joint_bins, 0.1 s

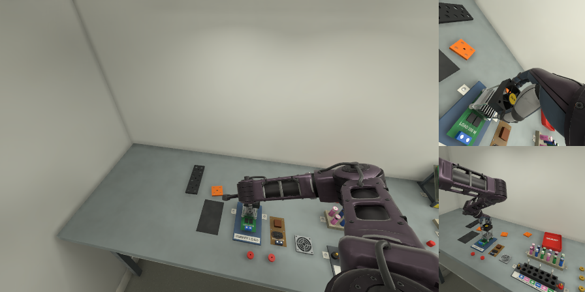R joints 56 57 -94 102 24 -76 97, 455 -317 125, -11 -16 -98, 83 -56 0, 55, tips 13 6 105, 20 74 105, 5 74 105, -8 36 47, -18 35 43. Torso joints 880. Base. Camera 128 -38 759, 69 -30 -66, -41 -91 0

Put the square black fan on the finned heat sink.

128 128 128 128 128 128 128 127 128 128 128 128 128 128 128 128 128 128 128 128 128 128 128 128 128 128 128
